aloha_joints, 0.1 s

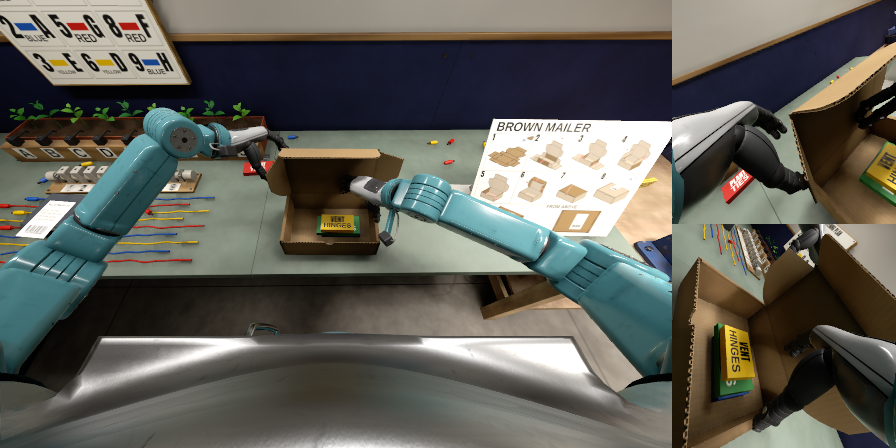R joints 43 37 -64 116 23 -56 25, 457 -62 99, 30 3 -95, 67 71 23, 96, tips 14 -13 122, 21 106 124, 4 106 125. L joints 41 39 -35 102 59 -61 25, 521 146 174, 0 -42 -91, -94 31 -14, 72, tips 14 -3 124, 21 -90 125, 4 -90 125. Torso joints 472. Base. Head 0 57. Camera 94 0 565, 54 0 -84, 0 -100 0
[0.707, 0.674, -0.604, 1.782, 1.032, -1.065, 0.432, 0.75, 0.014, -0.003, 0.124, 0.021, -0.090, 0.125, 0.004, -0.090, 0.125, 0.748, 0.638, -1.114, 2.017, 0.406, -0.976, 0.429, 1.00, 0.014, -0.013, 0.122, 0.021, 0.106, 0.124, 0.004, 0.106, 0.125, 0.472, 0.000, 0.000, 0.000, 0.000, 0.998]

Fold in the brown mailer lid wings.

[0.709, 0.685, -0.617, 1.786, 1.041, -1.046, 0.440, 0.70, 0.015, -0.007, 0.124, 0.021, -0.085, 0.125, 0.004, -0.086, 0.125, 0.727, 0.644, -1.111, 2.009, 0.381, -0.944, 0.439, 1.00, 0.019, -0.010, 0.124, 0.021, 0.106, 0.124, 0.003, 0.108, 0.125, 0.472, 0.000, 0.000, 0.000, 0.001, 0.998]
